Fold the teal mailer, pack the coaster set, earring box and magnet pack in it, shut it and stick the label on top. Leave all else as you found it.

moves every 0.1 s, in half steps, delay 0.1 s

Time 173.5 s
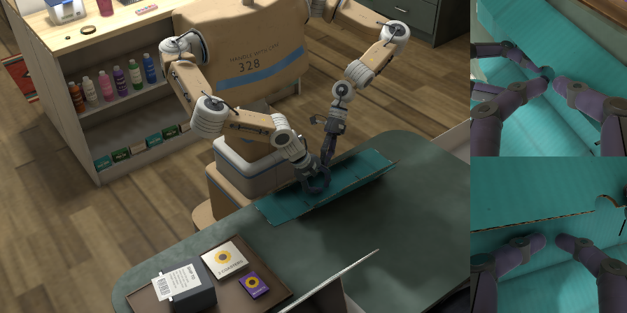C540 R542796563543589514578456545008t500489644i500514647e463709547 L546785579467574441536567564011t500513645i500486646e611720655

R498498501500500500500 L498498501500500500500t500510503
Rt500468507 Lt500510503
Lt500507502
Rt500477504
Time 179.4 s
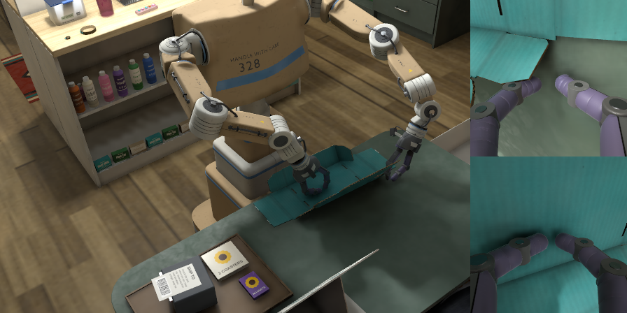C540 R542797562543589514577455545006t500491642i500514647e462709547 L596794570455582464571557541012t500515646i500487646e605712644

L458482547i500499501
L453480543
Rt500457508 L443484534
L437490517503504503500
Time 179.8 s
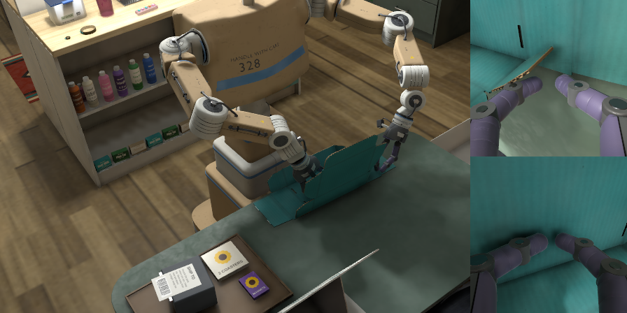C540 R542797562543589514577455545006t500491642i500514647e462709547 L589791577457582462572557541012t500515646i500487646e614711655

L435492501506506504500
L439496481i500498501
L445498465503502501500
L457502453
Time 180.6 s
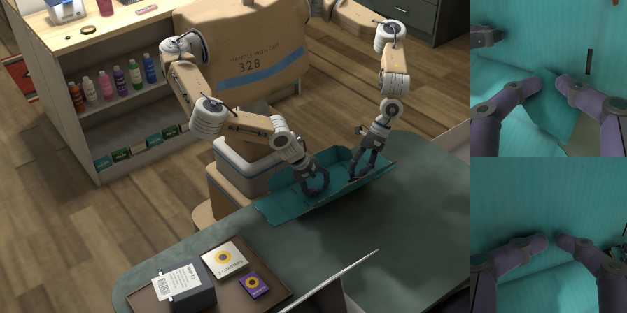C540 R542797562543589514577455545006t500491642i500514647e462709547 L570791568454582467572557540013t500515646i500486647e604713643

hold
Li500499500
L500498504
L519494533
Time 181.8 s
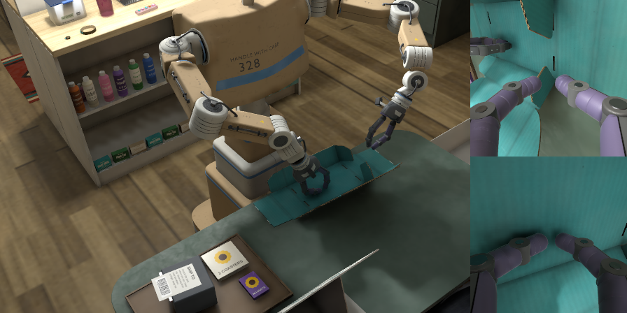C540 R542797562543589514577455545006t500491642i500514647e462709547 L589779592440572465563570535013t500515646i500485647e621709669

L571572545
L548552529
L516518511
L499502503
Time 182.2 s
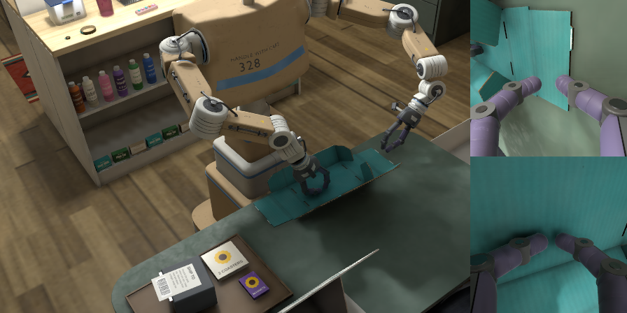C540 R542797562543589514577455545006t500491642i500514647e462709547 L602791600437570465561572534013t500515646i500485647e620713668

hold
L497498499
L497510499
L495526498
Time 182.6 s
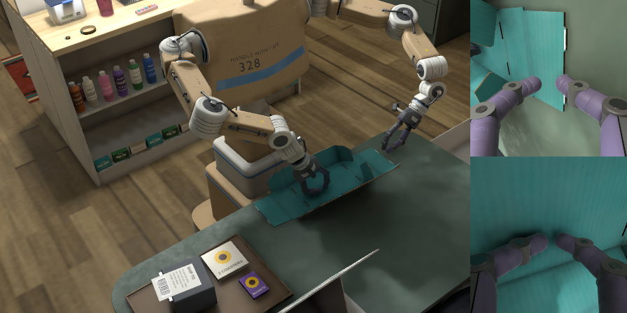C540 R542797562543589514577455545006t500491642i500514647e462709547 L602792600437570465561572534013t500515646i500485647e620713668

L486522493
L475508489
L481496491
Rt500458508 L489490496t500501500
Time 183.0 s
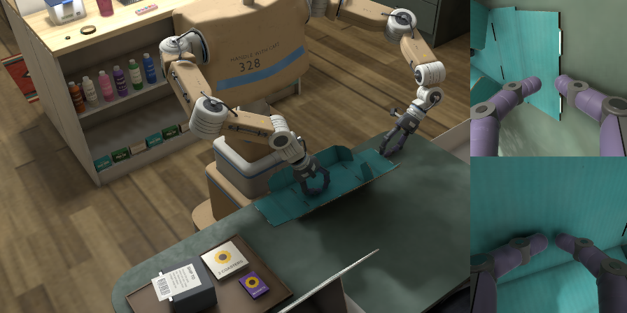C540 R542797562543589514577455545006t500491642i500514647e462709547 L599796599437570466561571534012t500514646i500485647e619715667

L492484497
L492478497
L489472496t500498499
L487468495t500497499
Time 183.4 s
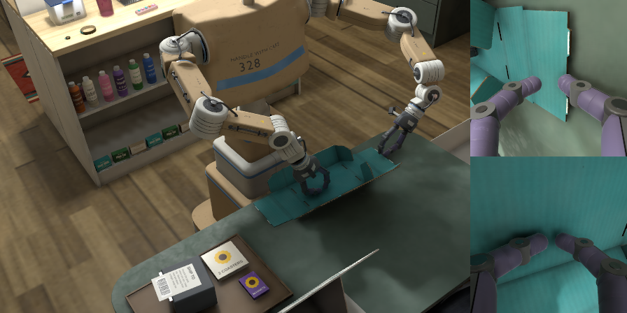C540 R542797562543589514577455545006t500491642i500514647e462709547 L598793598438570465561571535016t500518647i500485647e620713668

L483464490502500499500
L475464487502500495500t500494498
L464466483507502486500t500493498
L457470477513502479500t500493498e496466476
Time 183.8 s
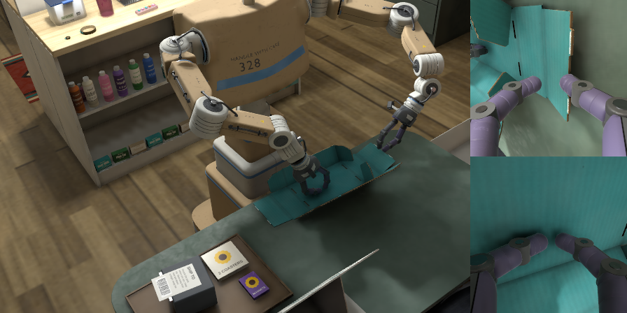C540 R542797562543589514577456545006t500491642i500514647e462709547 L596786597441574467564568536016t500518647i500485647e621709669

L454482475516502473500t500493499
L454498476518502468500
L463510481519500465500t500501502
L475518489518500468500t500504504i500504500
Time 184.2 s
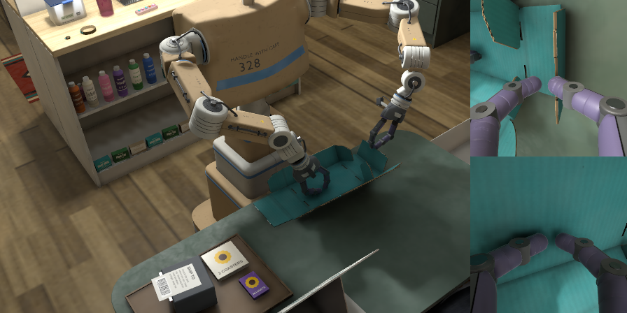C540 R542797562543589514577455545006t500491642i500514647e462710547 L588783593458588477577548543003t500504642i500485647e617702659

L489522496517500470500t500507504i500505498
L501524502515500474500t500505504i500512496
L504522505510500483500t500503503i500519491
Lt500499502i500528486
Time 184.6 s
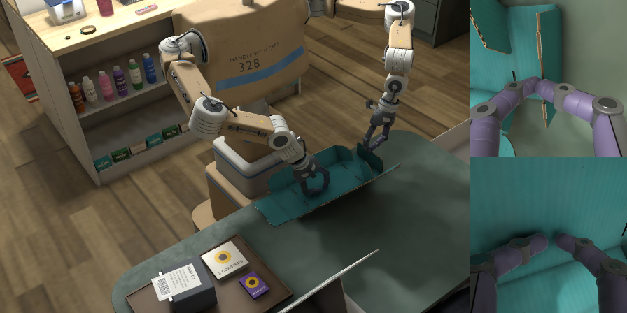C540 R542797562543589514577455545006t500491642i500514647e462710547 L587785592474596486584529546000t500496637i500486647e613700652

hold
hold
Rt500458509 L499508503
L499496503
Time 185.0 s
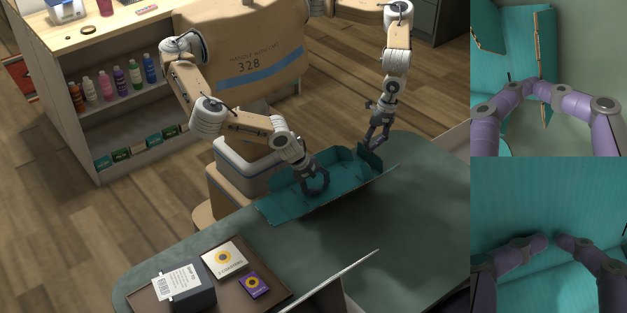C540 R542797562543589514577455545006t500491642i500514647e462710547 L587785592477596487584527546000t500494636i500487646e613699651

L493478499503500497500
L483456492503500497500t500496499i500526486
L473448488505500491500t500510507i500502500
L467458486506500489500t500507507i500505500
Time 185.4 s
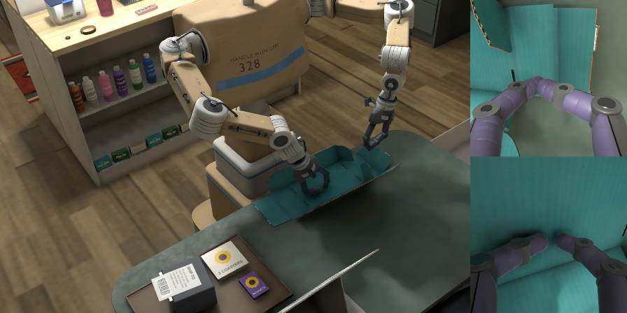C540 R542797562543589514578455545006t500491642i500514647e462710547 L585779591479597489585524547000t500497639i500490647e610695648

L478478490505500491500i500506499
Lt500499500i500513495
Lt500489494i500523489
R498498501500500500500 L498498501t500483490i500530483
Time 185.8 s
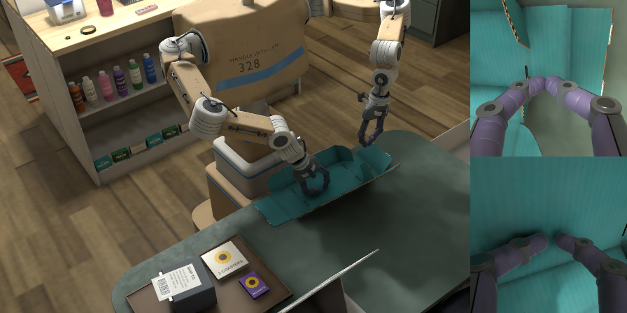C540 R542797562543589514577455545006t500491642i500514647e462710547 L582775589484598491586518548000t500504646i500492647e608693645

hold
Lt500485491i500527484
Rt500470503 Li500526484
Rt500472503 Lt500486491
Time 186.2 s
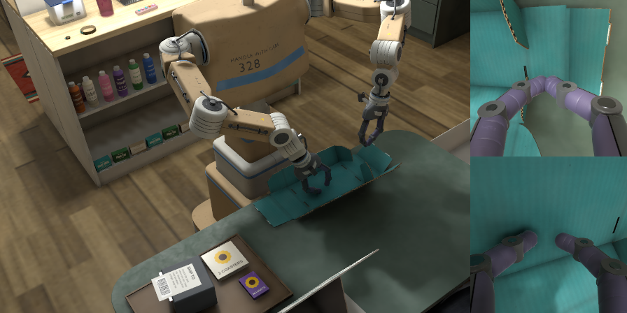C540 R543794563544589515577454545016t500481647i500514647e462708547 L582775589484598491586519548000t500503645i500493647e608693645

R488522499t500473503 Lt500490493i500521487
R480536500498500505500t500475504 L496494500499500498500t500497497i500511494
R474550501t500476505 L489488496501498497500t500502500i500502499e491486489
R476550504t500475506 L475482487505498491500i500501499e468466468
L459476477507500486500t500501500e446456452
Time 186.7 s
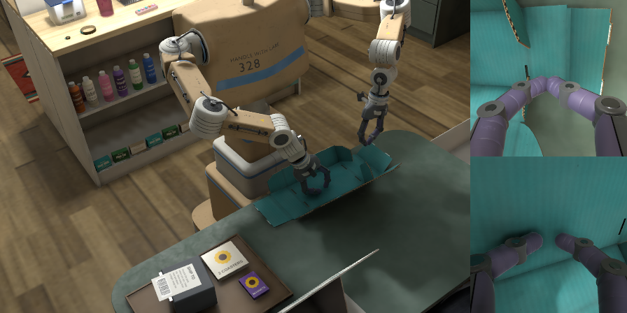C540 R541797561543589513578456545006t500491642i500514647e461710547 L581774589485599492586517549000t500506644i500493647e605689642

L451478474509500485500e430458446
Rt500464511 L448484473509500485500e421468445
Rt500463511 L448490473507500486500t500496498i500506497e421486450
Rt500462511 L450498476506500489500t500490494i500516491e427496458
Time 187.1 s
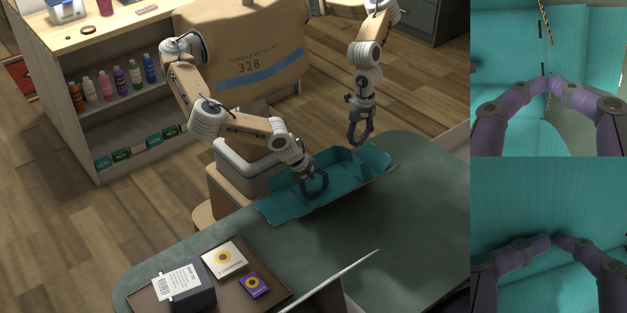C540 R541797561543589514577455545003t500494640i500514647e461710547 L572770583495600497587506549000t500507644i500493646e593683633

Rt500461511 L470500487t500489494i500517490
L489498496t500496499i500507497
R490532513501500506500 Lt500501501i500501500
Rt500460511 Lt500501500i500500501
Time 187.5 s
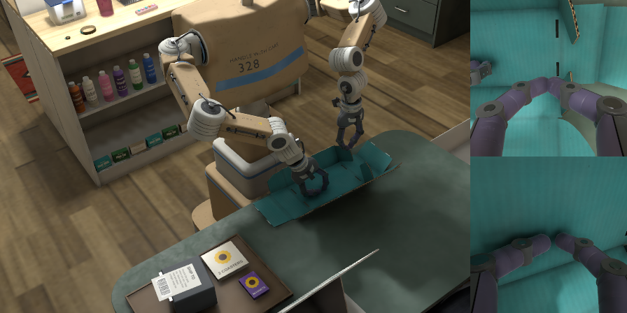C540 R541797561544589514577455545003t500494640i500514647e461710547 L565770580500600500587500549000t500506643i500494645e583682628

Lt500501500i500501500
hold
Rt500460510 Lt500494497i500511494
L502500504t500487493i500520488
Rt500459510
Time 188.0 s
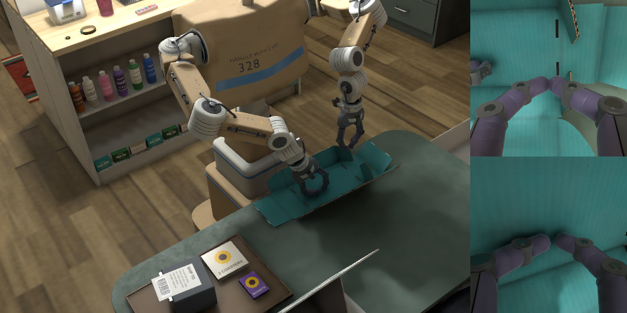C540 R541797561543589514578456545004t500493641i500514647e462710547 L565770580500600500587500549000t500507644i500495645e583682628

L502498504t500495498i500508496
Lt500502501i500499501
Li500498501
Rt500458510
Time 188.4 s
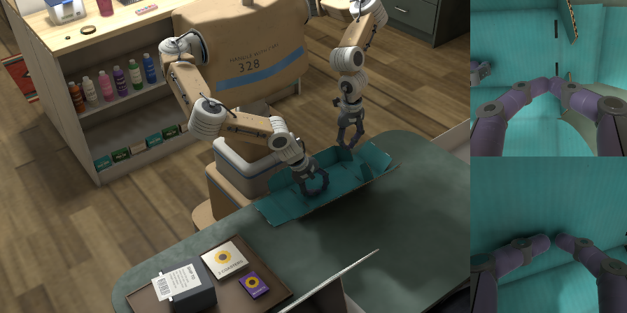C540 R541797561543589514578456545004t500493641i500514647e462710547 L565770580500600500587500549000t500508644i500493646e583682628

L521498513495500509500t500501500i500499500
L556498532484500527500t500504501i500496501
R490532511500498504500 L581498549476500544500t500510501i500490501
Rt500457510 L591498556474500549500t500510501i500489501
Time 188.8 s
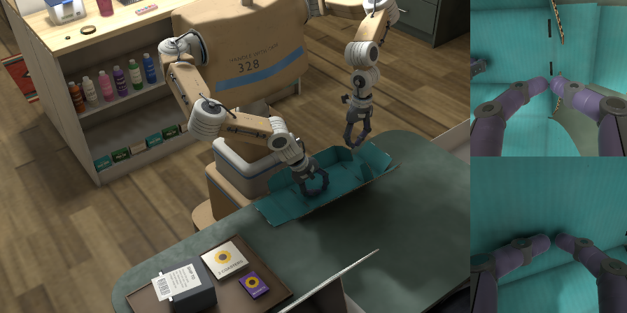C540 R541797561543589514578456545004t500493641i500514647e462710547 L573770584488599493586515549003t500511645i500491646e594683634

L589498552475500546500t500509501i500489501
L588498550475500546500i500494500
L579504546476500544500t500504500i500495500
L571516541478500538500
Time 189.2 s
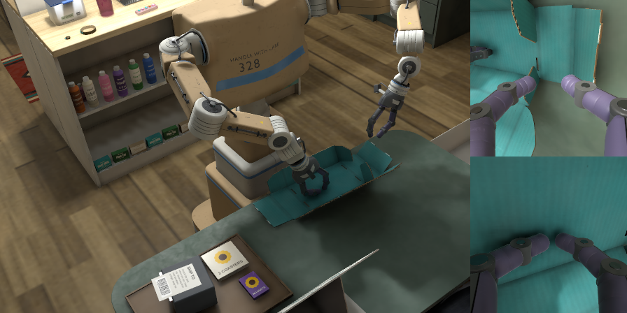C540 R541797561543589514578456545005t500492641i500514647e462710547 L593770596452583473573555541026t500521646i500479647e621694668

Rt500457509 L550540528485500526500t500501500i500499500
R487534510 L524566514493500514500
L498570501
L481554491
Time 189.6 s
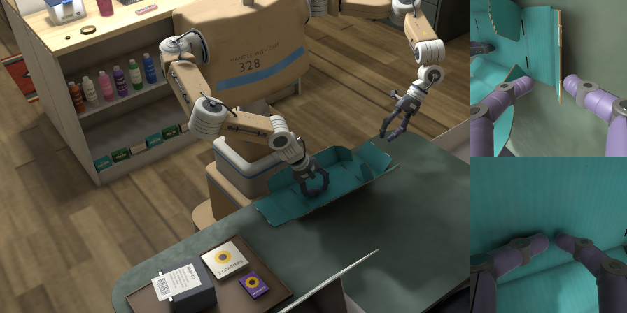C540 R541797561543589514578456545005t500492641i500514647e462710547 L599782599441574468565567536028t500523646i500478647e622704671

L472538486t500499500
L469534485i500501499e492518482
L475526489t500496500i500506499
L489510494i500506500
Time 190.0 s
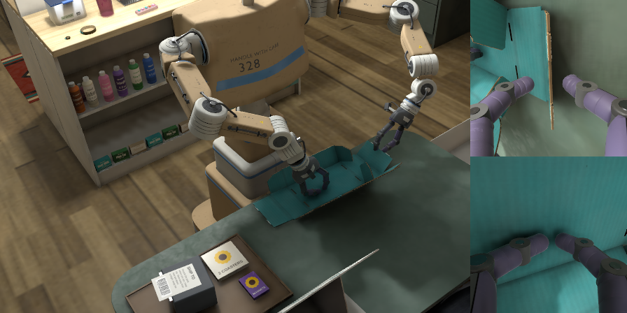C540 R541797561543589514578456545005t500492641i500514647e462710547 L594790597441574468565567537027t500522646i500479647e621707668

Lt500496500
Lt500496500i500505500
Lt500496501i500505500
Rt500458509 Lt500496501i500505500
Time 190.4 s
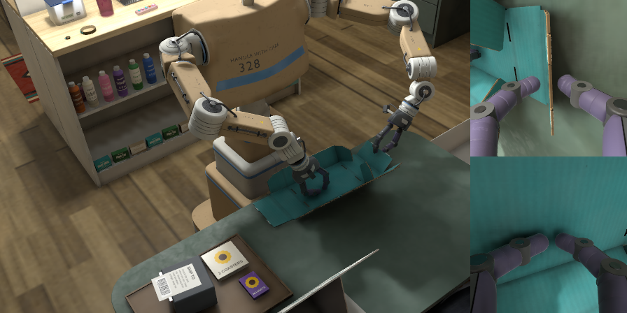C540 R541797561543589514578456545005t500492641i500514647e462710547 L594790596442574467565567537015t500516646i500485647e620708667

Lt500496500i500505500
Lt500494500i500505500
Rt500459509 Lt500494500i500506500
Lt500495500i500506500
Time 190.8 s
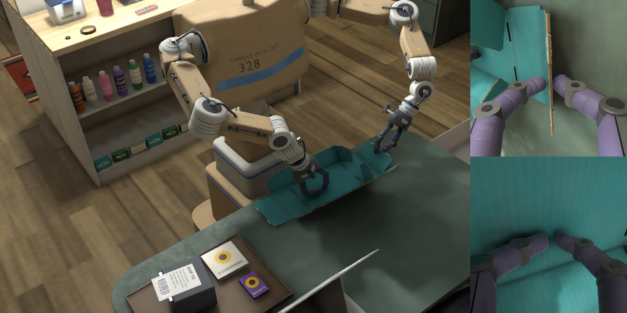C540 R541797561543589514578456545005t500492641i500514647e462710547 L594790596442574467565567537002t500510646i500491647e620708667

Lt500499499i500502499
Lt500493496i500511494
L493486499502500495500t500486492i500520488
Rt500459510 L487464495508500483500t500482490i500525485
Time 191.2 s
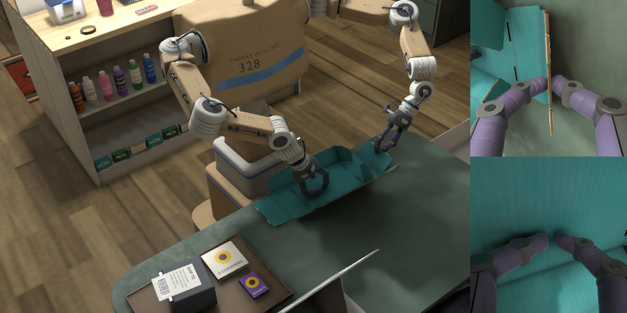C540 R541797561543589514578456545005t500492641i500514647e462710547 L593790596443575468566566537000t500508645i500494646e621708667

L481448491515500474500t500483491
L476446486516500473500
L471450484515500474500
L466452482515500474500
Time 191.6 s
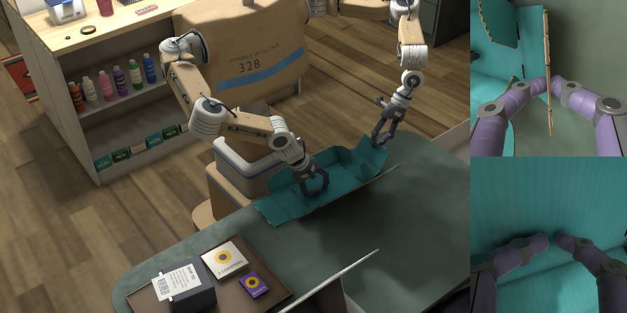C540 R541797561543589514578456545005t500492641i500514647e462710547 L590781594456586475575550542000t500507645i500494646e620700664

L462458480515500476500
L460462479515500476500
L454468476513500475500
L452472475512500477500
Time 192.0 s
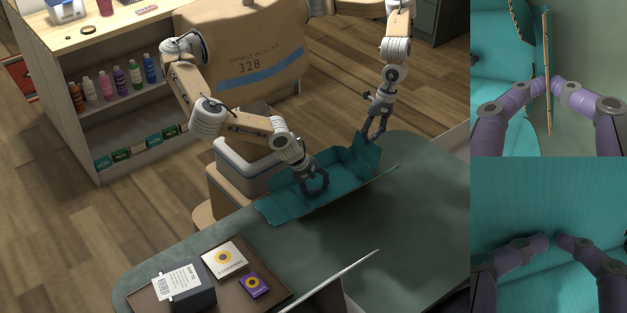C540 R541797561543589514578456545005t500492641i500514647e462710547 L581773589476596486583528547000t500507645i500494646e611689649

L449476474514502476500
L448484473514502476500
L448492473514500476500
L447496473514500478500e396482433
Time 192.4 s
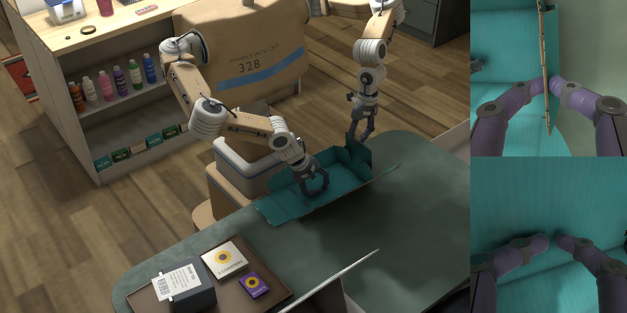C540 R541797561543589514578456545005t500492641i500514647e462710547 L571770583493600496587509549000t500507645i500493646e594684634

L458498479510500483500e413486451
L478498490e455492478
Rt500459510
hold
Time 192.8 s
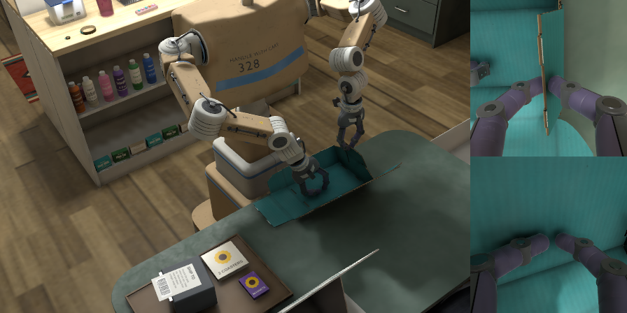C540 R541797561543589514577456545005t500492641i500514647e462710547 L566770580501600500587499549000t500507645i500493646e583681628

hold
Lt500485493i500526485
L498500501t500492496i500514493
Lt500500499i500501500
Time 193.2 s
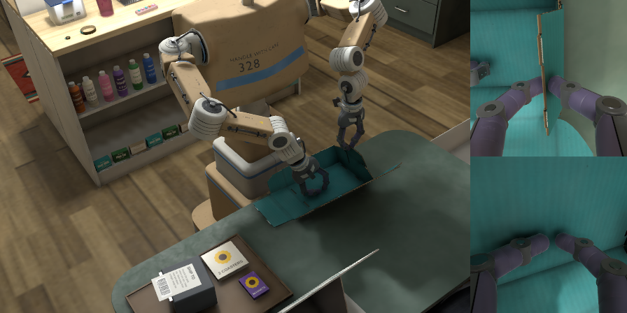C540 R541797561543589514578456545005t500492641i500514647e462710547 L566770580500600500587500549000t500507645i500493647e583682628

L499498503t500502500i500498500
Lt500504500i500496499
Lt500506500i500494499
Lt500507500i500493499
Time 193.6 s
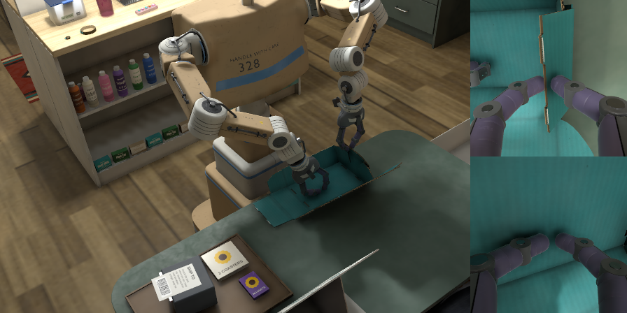C540 R541797561543589514577456545005t500492641i500514647e462710547 L566770580500600500587500549007t500512645i500489646e583682628

Lt500506501i500496500
Rt500458510 Lt500505501
L493484499496500502500t500499500i500503499
L482456495492498506500t500494498i500508497
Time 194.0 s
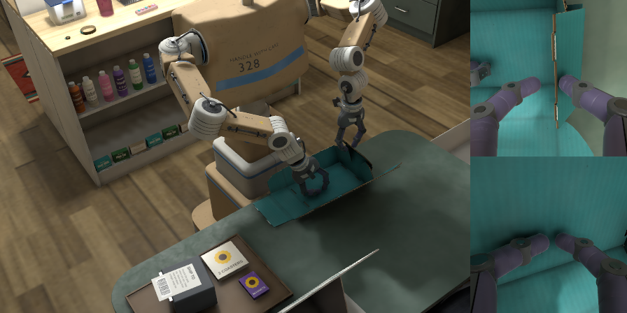C540 R541797561543589514577456545005t500492641i500514647e462710547 L565769580500600499587501549017t500519646i500485646e583681628

L466462493482498513500t500493498i500509497
L448498492466496522500i500506498
L443536490461496526500t500496499i500505499
L450558492466496526500t500501501i500498502
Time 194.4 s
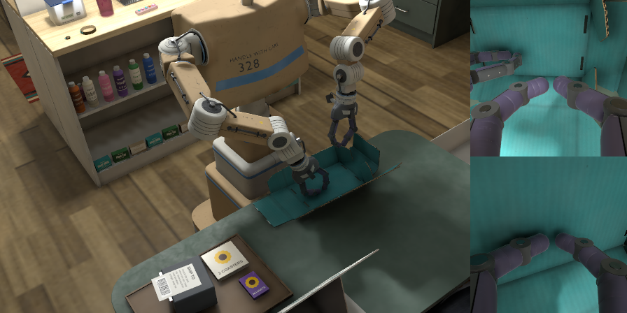C540 R541797561543589514577456545005t500492641i500514647e462710547 L555768577487597478585522548002t500512644i500494643e594684634

L464574494477498517500t500503502i500492503
L479590496488498508500i500492503
L490594498
L495588498e489558494
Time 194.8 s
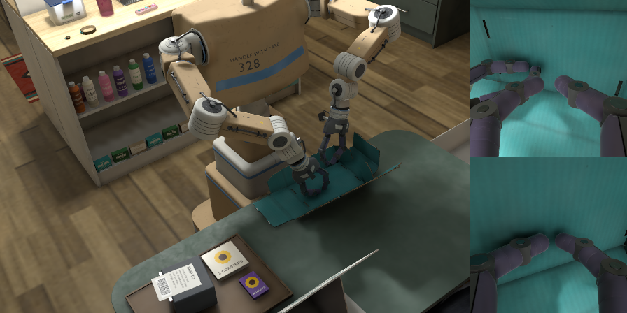C540 R541797561543589514578456545005t500492641i500514647e462710547 L550783576480593468582533547011t500514646i500487646e598696635

R484510509499496503500 L496570500e486544493
R476468504497490499500 L498552501e489534496
R454448490491474491500t500461507 L499530503
R430452470484452479500t500474502 L495516504
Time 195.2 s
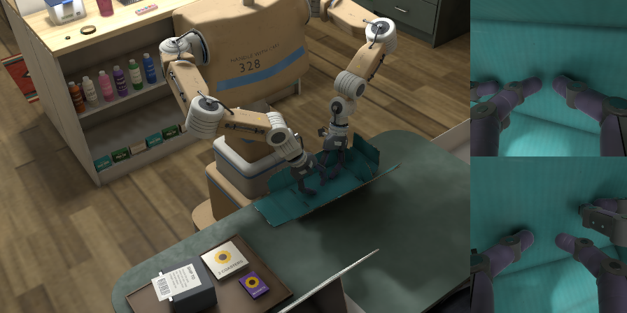C540 R538792562543589515574456551031t500466651i500514647e460707546 L550796575480593468582534547007t500510643i500486647e595706634

R416462459480436470500t500503500 Lt500506504
R408466456477428464500t500527497 Lt500509505
R409474457475428463500t500530496e396480498 Lt500511505
R416482459470432463500t500522496e411484507 Lt500513506
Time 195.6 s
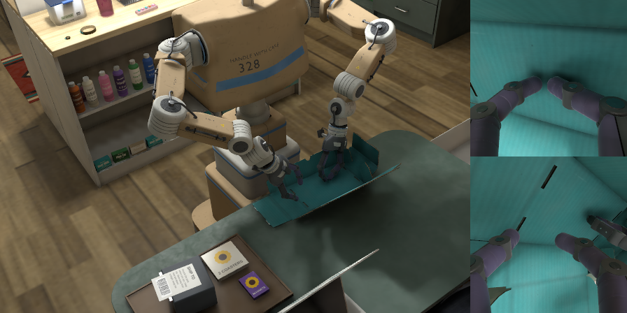C540 R518784552554580526525456586022t500475649i500514647e431700541 L549797575480593468582534547005t500507643i500486647e595706634

R418488458467434460500t500510497 Lt500515506
R417498460465438456500 Lt500516506
R419504461464440455500 Lt500517506
R420508463462442454500 Lt500518506
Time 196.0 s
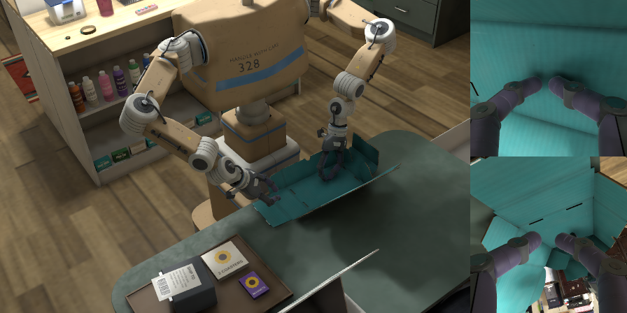C540 R500783543564568534471481594012t500485646i500514647e414701545 L549797575480592468582534547006t500509643i500486647e595706634

R442506473470456463500 Lt500519507
R474502490485478481500 Lt500520507
R496500500 Lt500521507
Lt500521507
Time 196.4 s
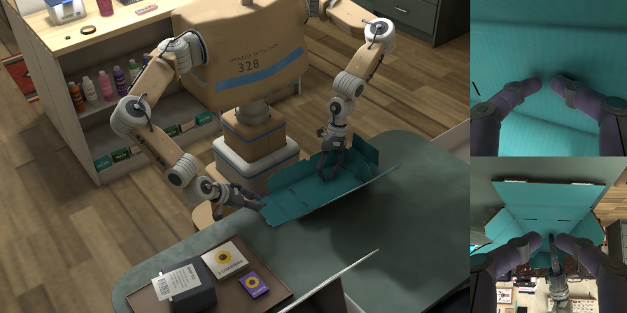C540 R493784539568562539451500587012t500485646i500514647e411702546 L549796575480592467582534546008t500510644i500486647e596706634

Lt500522507
Lt500523506
Lt500524506
R503496503
Lt500524506
R502496504
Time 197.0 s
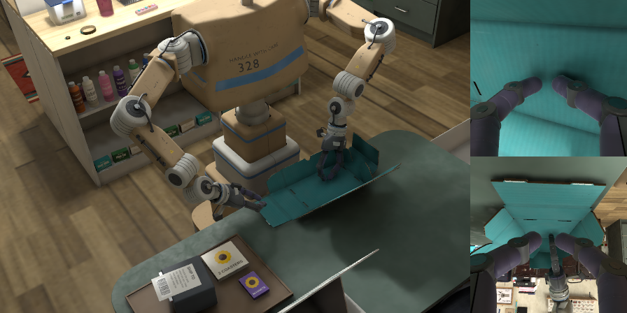C540 R493783539568562539451500587012t500485646i500514647e411702546 L548796575480592467582534546009t500511644i500486647e595706634

Lt500524506
hold
Ri500501500 Lt500524506
Rt500487504i500514504
Rt500455503i500543503
Rt500431491i500569492
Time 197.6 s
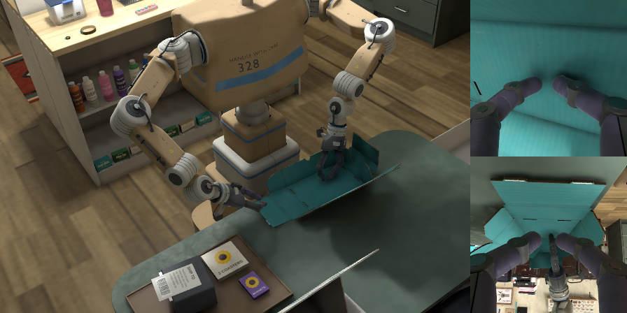C540 R493783539568562539451500587017t500483647i500517648e411702546 L548796575480592467582535546009t500512645i500486647e595706634

Rt500437482i500569481 Lt500525506
Rt500456478i500551478
Rt500478485i500526484
hold
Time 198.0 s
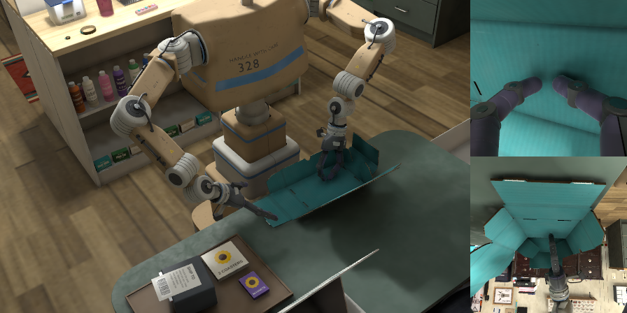C540 R493783539568562539451500587126t500406633i500597633e411702546 L548796575479592467582535546009t500512645i500486647e595706634

Rt500495495
Rt500499498
R504500505
R525518513 Lt500525506
